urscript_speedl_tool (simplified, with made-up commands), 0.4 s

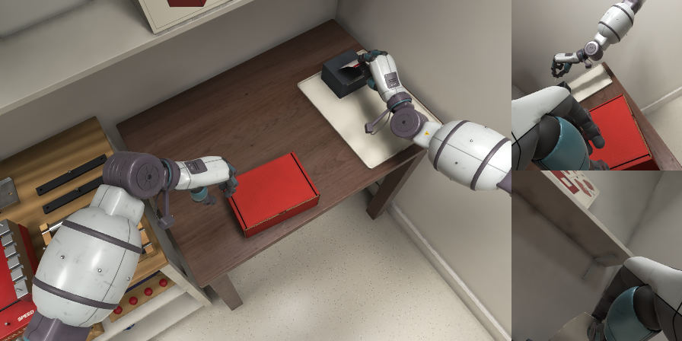R 279 843 792, -24 50 83, -14 -87 48, 0, tips 22 50 152, 25 66 154, 9 55 79. L -126 797 353, 6 100 2, -83 7 -56, 19, tips 22 -38 154, 30 -77 155, 5 -77 154. Base. Camera 1754, -4 89 46, 100 5 0

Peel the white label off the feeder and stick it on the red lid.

right: speedl(in_tool([0.044, 0.068, -0.060, 0.00, 0.00, 0.00]), a=5)
right: rq_move(254)
right: set_thumb([0.000, 0.000, 0.000])
right: set_index([0.000, 0.000, 0.000])
right: set_middle([0.000, 0.000, 0.000])
left: speedl(in_tool([0.000, 0.000, 0.000, 0.00, 0.00, 0.00]), a=5)
left: rq_move(215)
left: set_thumb([0.000, 0.000, 0.000])
left: set_index([0.000, 0.000, 0.000])
left: set_middle([0.000, 0.000, 0.000])
set_base([0.000, 0.000, 0.000])
